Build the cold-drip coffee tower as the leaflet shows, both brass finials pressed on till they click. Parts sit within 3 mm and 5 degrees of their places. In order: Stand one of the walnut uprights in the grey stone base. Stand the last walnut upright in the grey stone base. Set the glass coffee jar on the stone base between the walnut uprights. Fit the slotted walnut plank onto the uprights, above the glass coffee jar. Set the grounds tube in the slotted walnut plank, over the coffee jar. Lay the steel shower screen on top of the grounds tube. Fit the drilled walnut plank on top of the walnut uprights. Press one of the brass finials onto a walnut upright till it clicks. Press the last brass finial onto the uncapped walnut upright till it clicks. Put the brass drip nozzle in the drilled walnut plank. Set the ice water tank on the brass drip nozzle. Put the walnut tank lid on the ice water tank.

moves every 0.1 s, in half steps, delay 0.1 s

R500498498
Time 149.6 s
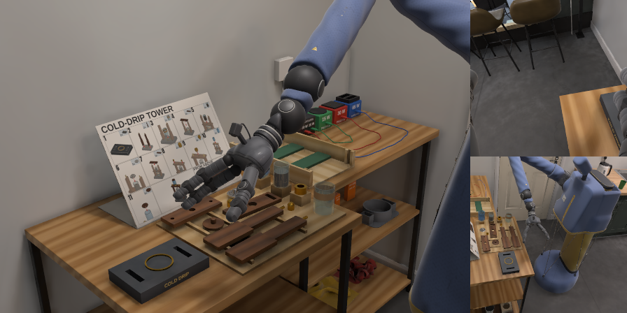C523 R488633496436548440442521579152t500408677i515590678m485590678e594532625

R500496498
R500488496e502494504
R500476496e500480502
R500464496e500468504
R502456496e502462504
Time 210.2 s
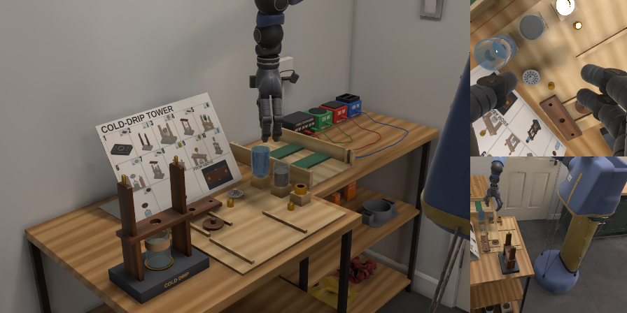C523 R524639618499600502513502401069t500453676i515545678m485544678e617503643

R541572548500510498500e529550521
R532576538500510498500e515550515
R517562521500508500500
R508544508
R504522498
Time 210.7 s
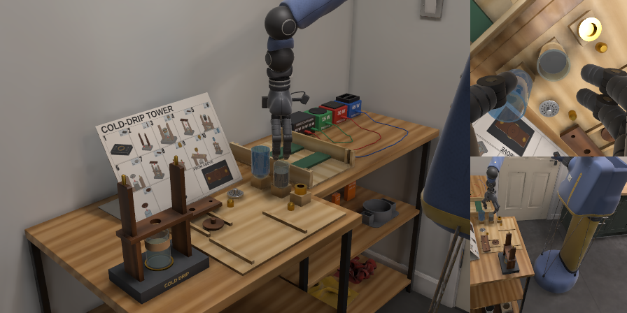C523 R532658629500600500505500400069t500453676i515545678m485544678e623515648

hold
hold
R500496498
hold
hold
R498496498
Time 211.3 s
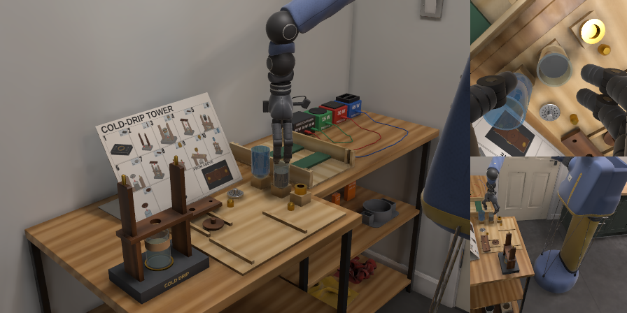C523 R533660629500600501505501400069t500453676i515545678m485544678e624517648

hold
hold
hold
R504512492t500505500i500495500m500495500
R507530490500502500500e506540508
R507542490t500505500i500495500m500495500e507560510
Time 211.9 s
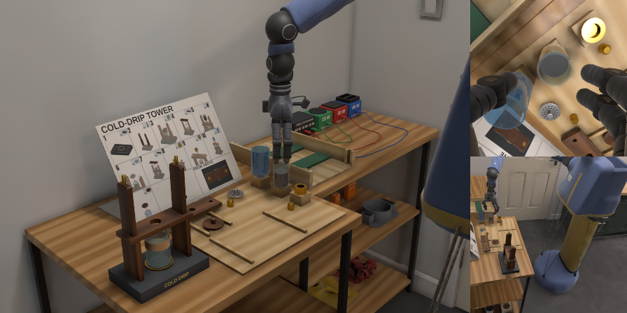C523 R533661629500600501505501400067t500454676i515544678m485544678e623517648

R506544494i500498500e504554508
R502534496t500507499i500495499m500494499
R502524496t500502500i500499500m500498500
R500510496t500499500m500501500
hold
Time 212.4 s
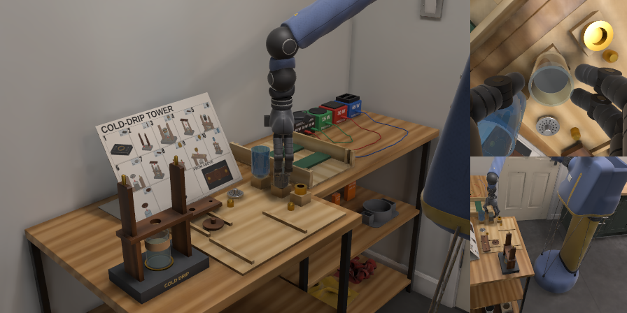C523 R534671628500600500504500400053t500462676i515538677m485536678e623528650

hold
hold
Rt500504500i500496500m500496500
Ri500495500m500495500
Rt500504500m500495500
Rt500504500i500495500m500495500
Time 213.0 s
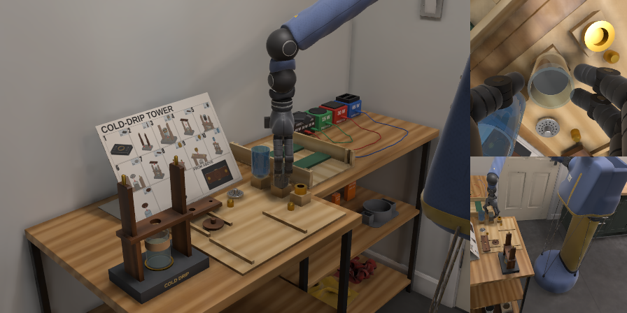C523 R534671628500600501504501400051t500462676i515536678m485536678e623528650

Rt500504500i500495500m500495500
Rt500504500m500495500
Rt500504500i500495500m500495500
Rt500501500i500499500m500499500
Rt500505499i500496499m500496499
Rt500510497i500492498m500492498
R500494498t500514496i500490497m500490497
R500478496
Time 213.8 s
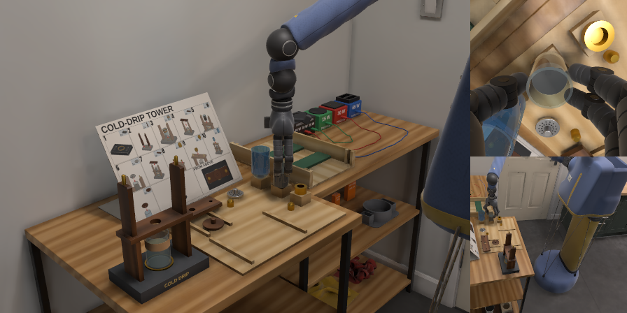C523 R534671628500600501504501400040t500468676i515530678m485529678e623528650

R500460496t500513496i500489497m500489497
R500444494500498500500
R495434490500496500500
R485422479500494500500e498458494
R474414467500492500500e485448489
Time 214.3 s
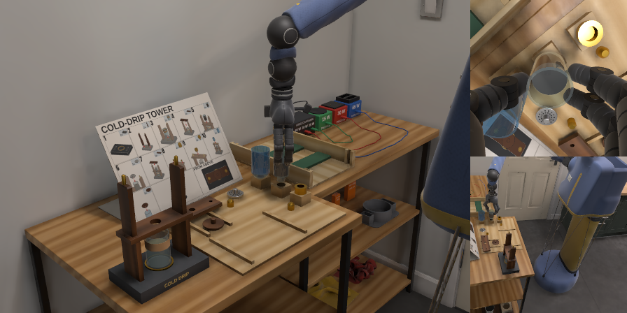C523 R533661627499600501505501400038t500468676i515530678m485529678e626522650

R462412454500490498500
R455414440500488498500
R449420435500488498500
R446424433500488500500e447458473
R444430429500488500500e442460469
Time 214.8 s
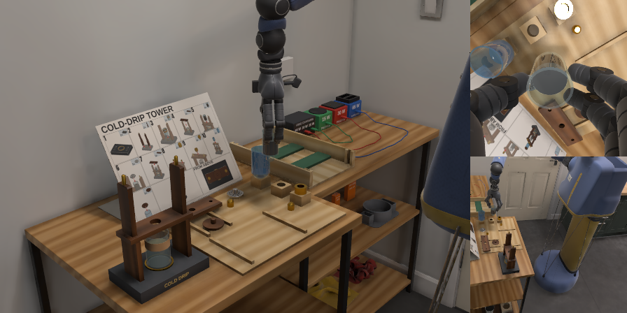C523 R523639615500600501515501401038t500468676i515530678m485529678e618509645

R444434427500486500500e440464467
R442438423500486500500e436468463
R440440423500486500500e436470461
R438444421500486500500e434470457
R438446421500484500500
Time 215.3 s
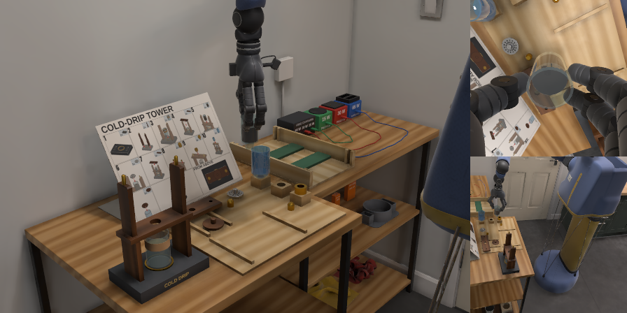C523 R508623596499600501527501404038t500468676i515530678m485529678e602498635

R436448419500484500500
R438452419498486500500
R438456419500486500500e433480447
R438458417500486500500e431478441
R433460413500486500500e429480436
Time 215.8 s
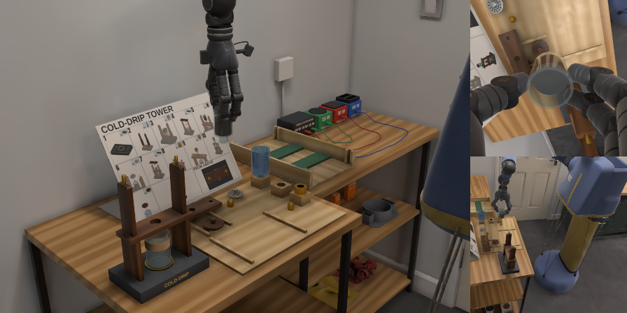C523 R492610575500600501540501408038t500468676i515530678m485529678e584491622

R434464415500486500500e433486435
R434468415500486500500e434484429
R431474413500486502500e435464413
R431482413500488502500e435468409
R431486411500488502500e436490417
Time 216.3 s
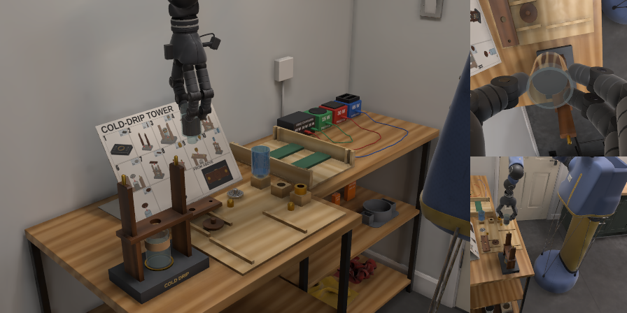C523 R474602553500600501551501414038t500468676i515530678m485529678e566483601

R433504413500488502500e432514423
R436522419500488502500e434528427
R451554438500490500500e441546445
R468582458500492500500e450566469
R485598481e464582498
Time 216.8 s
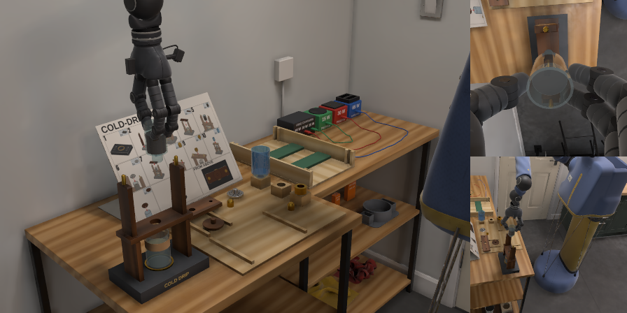C523 R457606532501600501560500420038t500468676i515530678m485529678e549486581

R498604494
R504596500
R504582500
R504562498
R502542498
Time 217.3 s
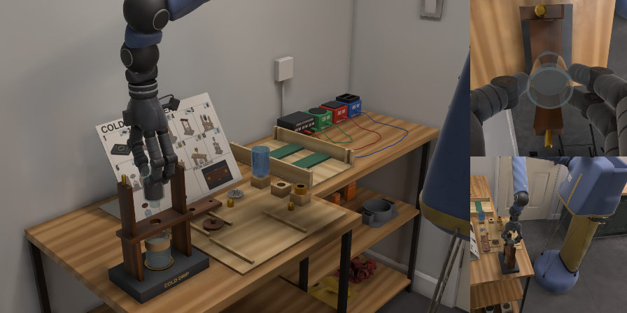C523 R455632529500600501562500421038t500468676i515530678m485529678e542504581

R502522498
hold
hold
hold
hold
